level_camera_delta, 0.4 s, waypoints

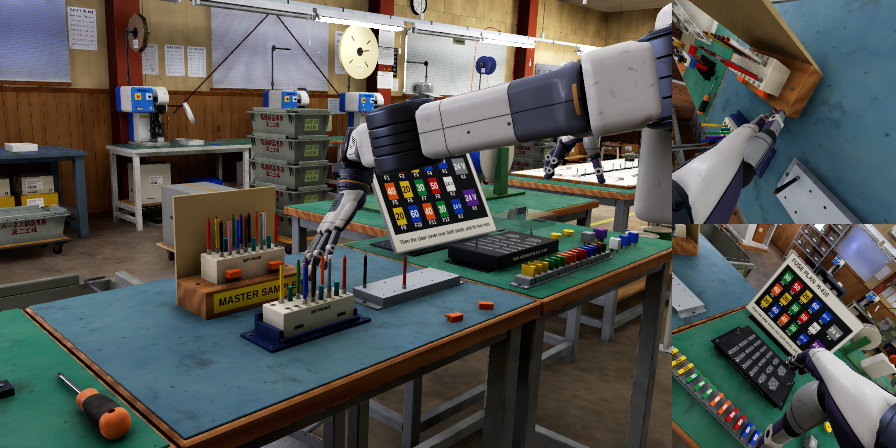R 547 164 1380, 0 100 0, -80 0 59, 96, tips 15 -12 123, 21 106 124, 4 106 125, -13 107 122, -28 104 102. L 37 307 1114, 40 91 -6, 83 -34 44, 30, tips 58 -103 73, 26 -143 97, 4 -153 102, -17 -145 98, -40 -121 88. Base. Camera 372, 0 20 98, 100 -2 0

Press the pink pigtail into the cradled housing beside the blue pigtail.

R500500500 L511517492489506501499t498499501i500500500m500499499r500500500l500498497 B500500500
